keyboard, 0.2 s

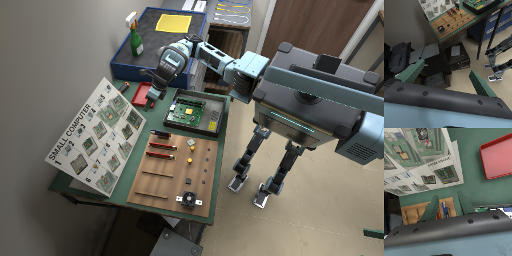R -199 754 670, -48 87 -14, 19 25 95, 46. L 478 663 87, -74 58 33, 63 46 62, 110. Base. Camera 911, 0 81 59, 100 0 0

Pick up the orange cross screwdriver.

R> a21 f10 w42 k3 e14 l3
